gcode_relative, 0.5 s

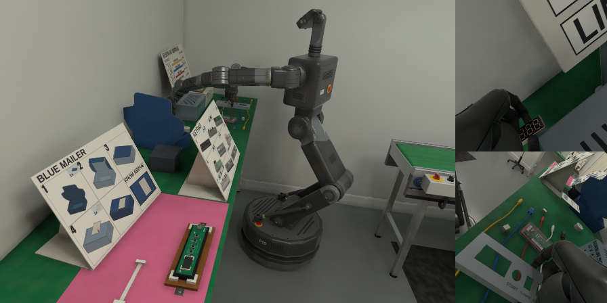R 499 -33 62, 0 -1 -100, -44 90 -1, 35, tips 15 12 124, 15 80 125, 6 45 63, -10 41 57, -22 41 51. L 689 367 34, 4 -11 -99, -94 -34 0, 8, tips 18 -30 106, 18 -62 108, 6 -44 64, -9 -41 58, -21 -40 52. Base. Camera -635 1700 726, 49 -75 -44, -81 -58 8

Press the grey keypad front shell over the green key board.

T1 G91 G1 X-17.3 Y-30.9 Z35.3 A-0.1 B0.0 C-17.6 S19.7
T1 M100 (thumb) 1.0 6.1 -1.5
T1 M100 (index) 1.3 -6.0 -2.0
T1 M100 (ring) 0.1 1.5 -0.5
T2 G91 G1 X-20.3 Y5.8 Z62.2 A0.0 B-0.1 C-0.2 S0.0
T2 M100 (middle) 0.0 -0.5 -0.9
T2 M100 (ring) -0.9 -0.7 -0.7
T2 M100 (little) -0.5 -1.2 -0.6
